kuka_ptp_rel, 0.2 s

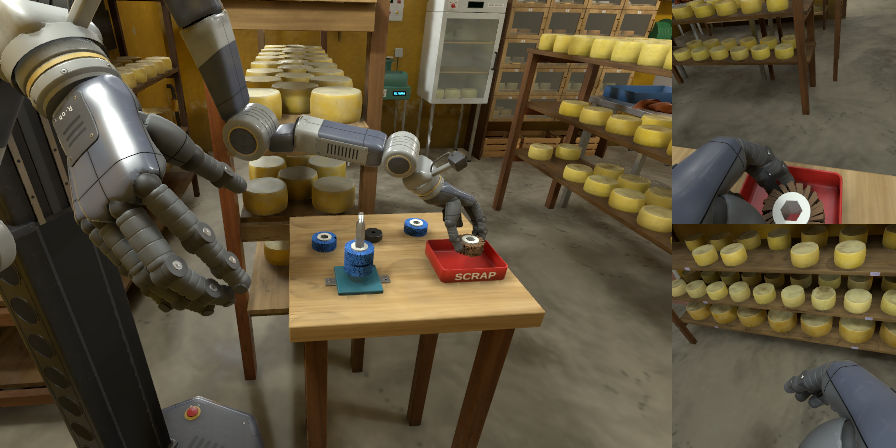R joints 1 2 -12 139 -16 -100 84, 409 -173 333, 50 47 -73, 46 -85 -23, 96, tips 15 -12 123, 21 106 124, 4 106 125, -13 107 122, -28 104 102. L joints 31 23 -27 61 -8 -41 68, 616 339 72, 38 -26 -89, -55 -84 1, 48, tips 15 -15 124, 25 -79 125, 6 -78 125, -10 -43 56, -22 -42 51. Torso joints 794. Base. Camera 573 -403 485, -28 83 -48, 95 33 2

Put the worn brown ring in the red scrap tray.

R: PTP_REL {A1 -0.04, A2 0.06, A3 -0.03, A4 -0.07, A5 -0.04, A6 -0.02, A7 0.04}
L: PTP_REL {A1 -0.35, A2 0.26, A3 0.10, A4 -1.35, A5 -0.46, A6 1.16, A7 0.67}
L: GRIP(33.5)
